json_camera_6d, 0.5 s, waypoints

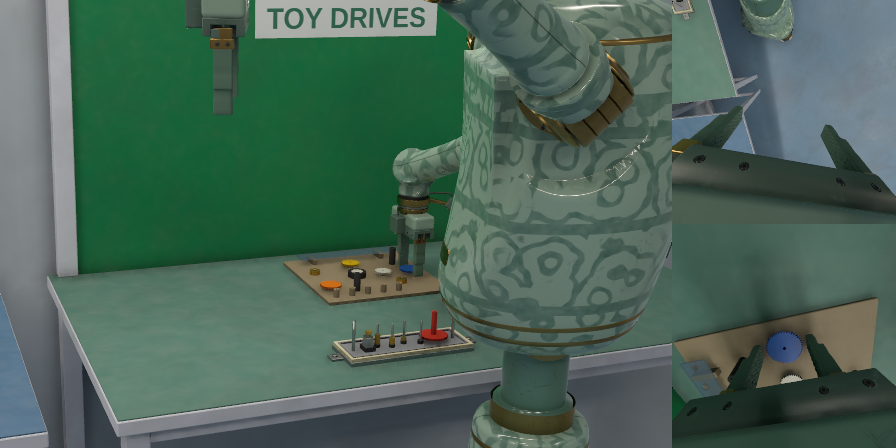R 157 88 2368, -3 96 27, 39 26 -89, 59. L -126 -149 1292, -3 96 27, 4 27 -96, 110. Base. Camera 1550, 3 -96 -27
{"right": {"position": [0.157, 0.088, 2.368], "rotation": [0.922, -0.082, 0.377, 0.385, 0.261, -0.885], "gripper": 0.059}, "left": {"position": [-0.126, -0.149, 1.292], "rotation": [0.999, 0.015, 0.042, 0.036, 0.275, -0.961], "gripper": 0.110}, "base": [0.000, 0.000, 0.000]}

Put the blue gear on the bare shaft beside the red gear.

{"right": {"position": [0.158, 0.088, 2.368], "rotation": [0.922, -0.082, 0.377, 0.385, 0.261, -0.885], "gripper": 0.034}, "left": {"position": [-0.126, -0.149, 1.292], "rotation": [0.999, 0.015, 0.042, 0.036, 0.275, -0.961], "gripper": 0.110}, "base": [0.000, 0.000, 0.000]}
